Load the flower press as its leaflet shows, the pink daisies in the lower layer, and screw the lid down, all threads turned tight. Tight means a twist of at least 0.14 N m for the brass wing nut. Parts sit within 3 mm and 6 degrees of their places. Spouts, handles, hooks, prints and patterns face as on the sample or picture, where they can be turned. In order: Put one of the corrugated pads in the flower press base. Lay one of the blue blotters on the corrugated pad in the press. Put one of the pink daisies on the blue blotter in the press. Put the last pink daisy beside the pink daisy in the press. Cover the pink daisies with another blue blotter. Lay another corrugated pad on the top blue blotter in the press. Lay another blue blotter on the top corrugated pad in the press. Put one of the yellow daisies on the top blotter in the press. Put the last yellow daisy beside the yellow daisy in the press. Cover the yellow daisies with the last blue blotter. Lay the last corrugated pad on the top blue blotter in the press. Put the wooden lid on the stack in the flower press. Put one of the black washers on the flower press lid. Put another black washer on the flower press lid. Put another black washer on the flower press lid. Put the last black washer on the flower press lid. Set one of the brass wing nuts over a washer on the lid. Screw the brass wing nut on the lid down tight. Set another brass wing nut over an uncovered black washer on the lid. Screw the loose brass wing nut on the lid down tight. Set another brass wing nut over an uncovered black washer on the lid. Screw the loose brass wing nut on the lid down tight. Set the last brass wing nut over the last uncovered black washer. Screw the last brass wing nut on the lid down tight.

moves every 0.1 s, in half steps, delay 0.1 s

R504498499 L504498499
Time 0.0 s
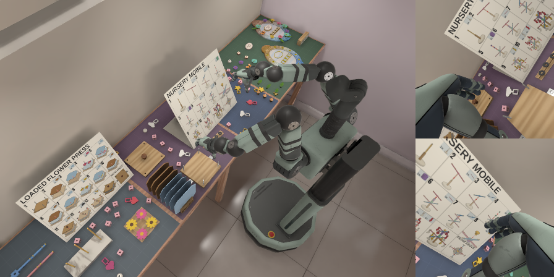C558 R549760496499600500435500576081t513490603i518589604m503590605r489590602e633712473 L508784413501600499566499425081t513510603i518411604m503410605r489410602e579699399

hold
Ri501500500r500491501
Rm501500500r500464495
Ri502500500m502500500r502447473
Rr502458456
Rr502482464
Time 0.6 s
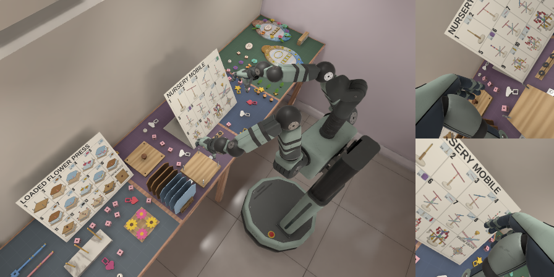C558 R549760496500600500435500576081t513490603i519589604m504590605r489552595e633712473 L508784412501600499566499425081t513510603i518411604m503410605r489410602e579699399

Rr501497482
Rr500499494
Rr500500495
B499502500
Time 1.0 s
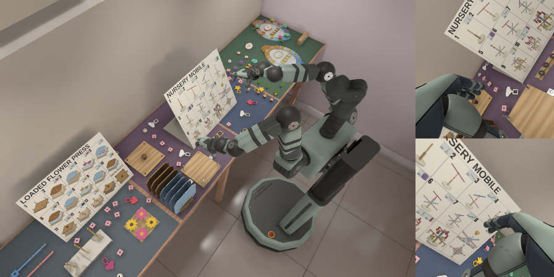C558 R549760496500600500435500576081t513489603i520589604m505590605r492533559e633712473 L508784412501600499566499425081t513510603i518411604m503410605r489410602e579699399

B498507500
B495515499
B493522499
B490529499
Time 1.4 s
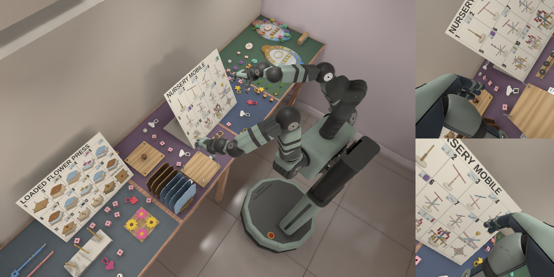C558 R548760495499600500435500576081t513489603i520589604m505590605r491534555e632712470 L507784411501600499566499424081t513510603i518411604m503410605r489410602e578699397

B488536499
B486543498
B485547498
B484551498
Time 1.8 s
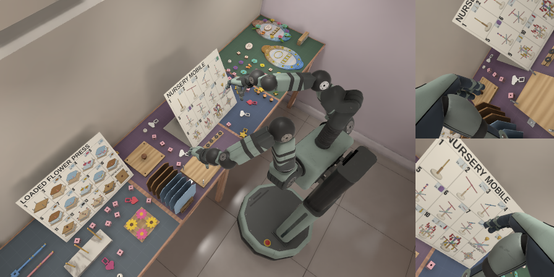C558 R540760481499600500435500576081t513489603i520589604m505590605r491534555e624712457 L499784397501600499565499424081t513510603i518411604m503410605r489410602e570699383

B482555498
B481559497
B480561497
B480562497
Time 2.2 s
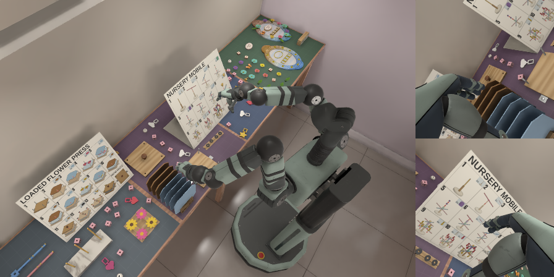C558 R529760464500600500435500576081t513489603i520589604m505590605r491534555e612712436 L487784380501600499565499424081t513510603i518411604m503410605r489410602e557699363

L502498501 B479563498
B480563498
B480562498
B481559497
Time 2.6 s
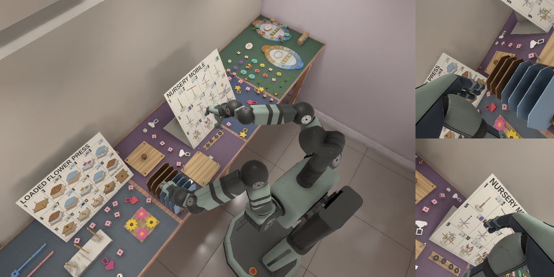C558 R513760437500600500436500577081t513489603i520589604m505590605r491534555e597712413 L470784354501600499564499423081t513510603i518411604m503410605r489410602e542699340

B482555497
B483552498
B485547498
R504500501 B487541498
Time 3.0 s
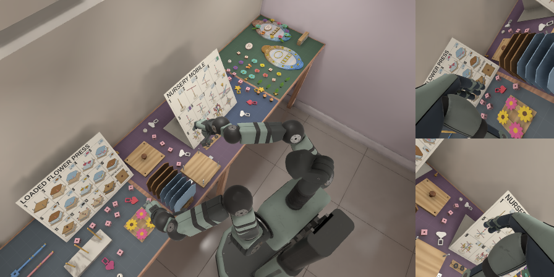C558 R500760416500600500437500577081t513489603i520589604m505590605r491534555e584712391 L457784334501600499564499423081t513510603i518411604m503410605r489410602e528699319

B488535498
B490529499
B493523499
B495515500
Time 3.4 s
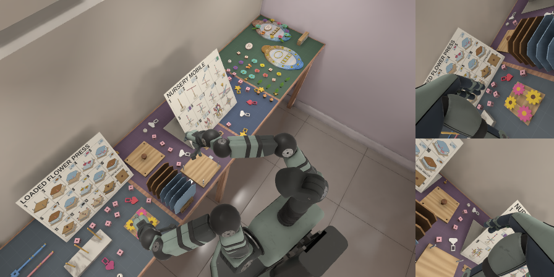C558 R491760403500600500437500578081t513489603i520589604m505590605r491534555e576712378 L448784321501600499563499422081t513510603i518411604m503410605r489410602e519699306

B497508500
hold
hold
hold
